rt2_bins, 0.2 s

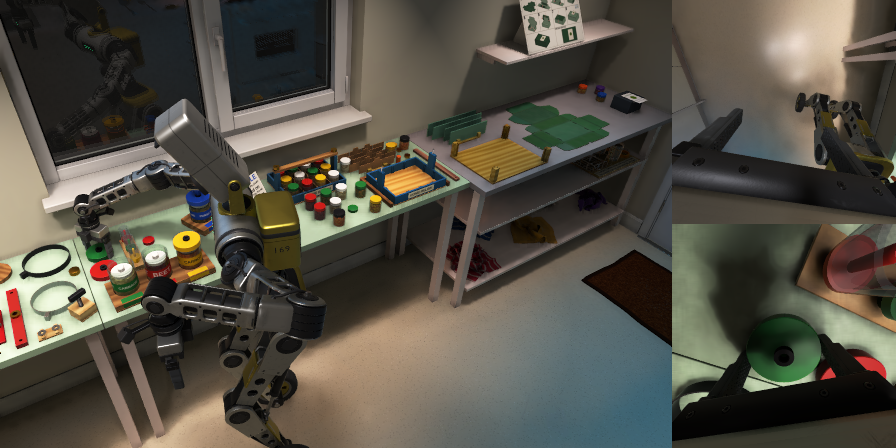R 544 -421 16, 0 1 -100, -81 59 0, 91. L 222 413 335, 0 0 -100, 0 -100 0, 110. Base. Camera 72 1205 1307, -20 -76 -62, -97 24 1

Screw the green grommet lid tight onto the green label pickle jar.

0 128 128 134 128 128 131 66 128 128 128 128 128 128 0 128 128 128
